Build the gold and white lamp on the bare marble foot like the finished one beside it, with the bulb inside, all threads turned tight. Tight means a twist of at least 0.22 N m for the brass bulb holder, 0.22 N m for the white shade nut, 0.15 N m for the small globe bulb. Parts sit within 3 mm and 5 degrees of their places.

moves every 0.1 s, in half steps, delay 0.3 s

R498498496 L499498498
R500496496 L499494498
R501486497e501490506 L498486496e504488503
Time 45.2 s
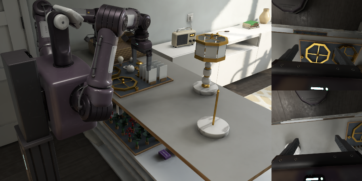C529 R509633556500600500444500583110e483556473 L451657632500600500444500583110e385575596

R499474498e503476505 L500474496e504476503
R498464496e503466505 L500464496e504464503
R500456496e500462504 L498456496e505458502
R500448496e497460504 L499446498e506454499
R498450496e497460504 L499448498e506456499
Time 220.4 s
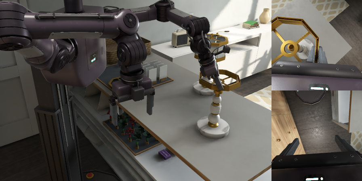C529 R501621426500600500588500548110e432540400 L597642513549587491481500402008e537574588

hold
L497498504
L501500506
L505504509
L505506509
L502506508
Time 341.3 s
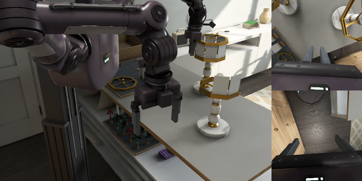C529 R518610401500600500588500548110e448530375 L572628583496600502506502400020e508532603

L438558604502478499500
L437558602501478497500
L439556601501480497500
L439558601501480497500
L439558601500480496500
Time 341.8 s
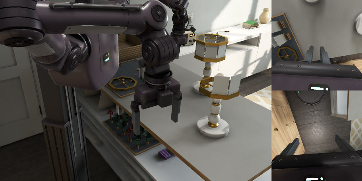C529 R518610401500600500588500548110e449529375 L557645613496600502528503404020e495535609

L439558601500480496500
L438560599500482496500
L439562597501484497500
L444558589499488498500
L450552579499490498500
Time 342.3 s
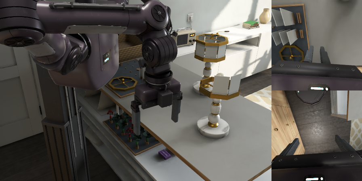C529 R518610401500600500588500548110e449529375 L540661641499600501546501411020e492540612

L460544560502492499500
L475532538
L485518519502498499500
L494506506
L497500499
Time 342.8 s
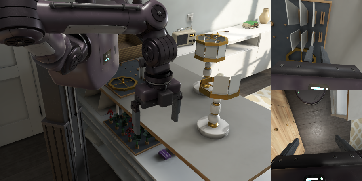C529 R518610401500600500588500548110e449529375 L526677665500600500556500417020e495554616

hold
hold
hold
hold
L496498497
hold
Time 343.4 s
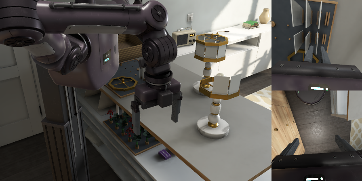C529 R518610401500600500588500548110e449529375 L525680667500600500556500417020e496557617

L498498496
hold
L497498499
L497500499
L497514499
L497532499
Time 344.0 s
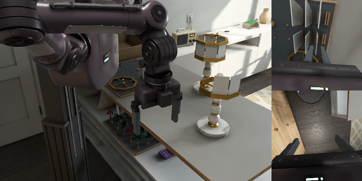C529 R518610401500600500588500548110e449529375 L525680667500600500556500417020e496556617

L500548500
L500556500
L499544498
L497526499
L496510500
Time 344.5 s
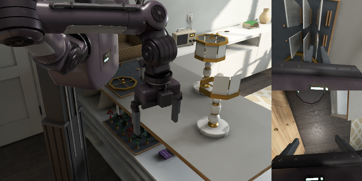C529 R518610401500600500588500548110e449529375 L525689667500600500556500417020e498562617

L496500497500500500480
hold
hold
hold
hold
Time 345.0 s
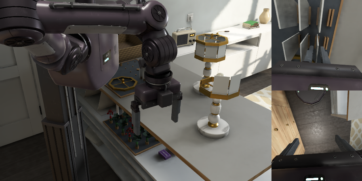C529 R518610401500600500588500548110e449529375 L525694667500600500556500417020e501568617

hold
L499496498
L499482498
L499466498
L503456494
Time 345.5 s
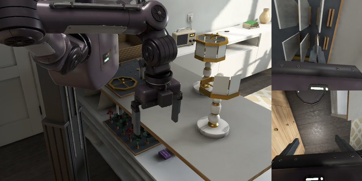C529 R518610401500600500588500548110e449529375 L525694667500600500556500417002e501568617

L513456482
L536472458498498496500
L558488435499496494500
L578496417501492488500
L589498409499490482500e488498502
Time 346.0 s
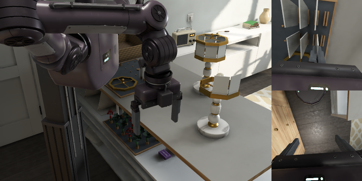C529 R518610401500600500588500548110e449529375 L527685665500600500557500418002e498561617

L594498404498490476500
L595496403498488471500
L598494404496486468500
L600492403495486466500
L598492404495486466500
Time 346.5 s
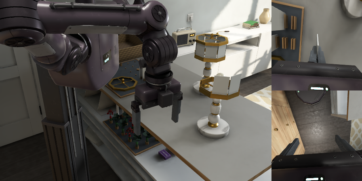C529 R518610401500600500588500548110e449530375 L551685641516599500562490423002e495558617

L599490406494486467500
L598484408491486471500
L598480411491486475500
L598474411492486481500
L598468416492486489500
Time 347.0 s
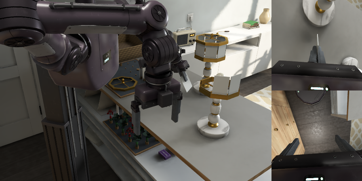C529 R518610401500600500588500548110e449529375 L580683614546589500566466433002e497562617

L595454424491486496500
L590440431490486503500
L581422443492486511500
L567406452493486517500
L549392456494486522500e573512458
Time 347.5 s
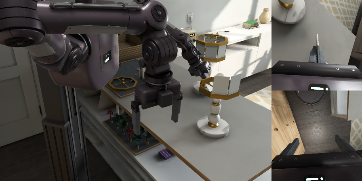C529 R518610401500600500588500548110e449529375 L607674592556583500570453446002e507574615

L530388454494486526500e582504446
L516394446496486530500e586498436
L501414438496490530500e586484428
L499436444497492524500e567456439
Re505496502 L494458455500494516500e547438452
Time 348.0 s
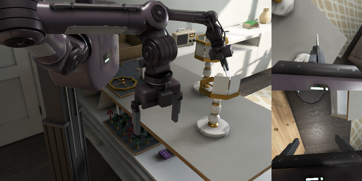C529 R518610401500600500588500548110e448530375 L623646578539592500584464459002e524579605

L494466460500494513500e534434457
L494466455499494514500e535432447
L495460439498494517500e542424425
L493456424500494521500e542424405
L493458411501492518500e539434395
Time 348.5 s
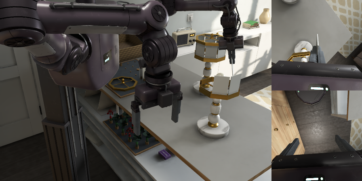C529 R518610401500600500588500548110e448529375 L623632564520598500592481466002e540567591

L492468405501492515500e532450390
L491486412500494513500e523472399
L492502422500494509500e517488414
L493520445498496505500e513500441
L494532467e512512467
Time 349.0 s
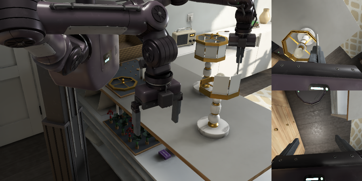C529 R518611401500600500588500548110e448529375 L622623541504600500596496473002e549549568

L496534484
L495526496500500500500
L496512502
hold
hold
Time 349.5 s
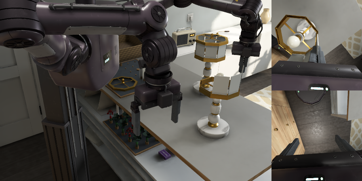C529 R518611401500600500588500548110e448530375 L622629529500600500597500475002e552548556

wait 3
L495500503
hold
hold
L496498502
hold
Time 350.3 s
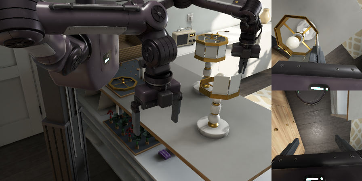C529 R518610401500600500588500548110e448529375 L621630530500600500597500475002e552549556

L496500502
L496504502
L496508500
L496510500
L498508501
L498508501
L496510502
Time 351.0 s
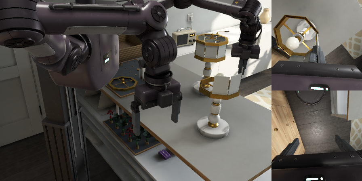C529 R518610401500600500588500548110e448529375 L621631530500600500597500475002e552550556

L496510502
L496510502
L496510500
L496508500
L496508502
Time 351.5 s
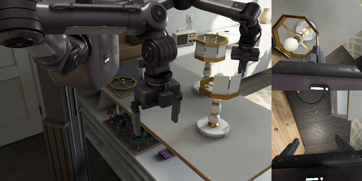C529 R518610401500600500588500548110e448529375 L622634530500600500597500475002e552551557

L496506502
hold
hold
hold
L496500500500500500518
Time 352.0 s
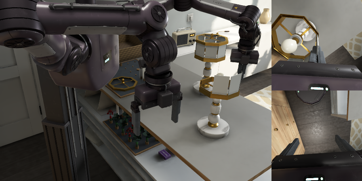C529 R518610401500600500588500548110e448529375 L622637530500600500597500475002e553552557

hold
hold
L496498502
hold
hold
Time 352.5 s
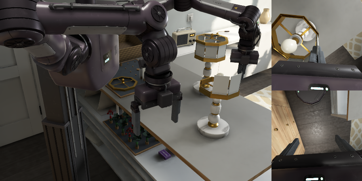C529 R518610401500600500588500548110e448529375 L621637530500600500597500475002e553553557

hold
L496484502
L496466502
L497444499
L496426502
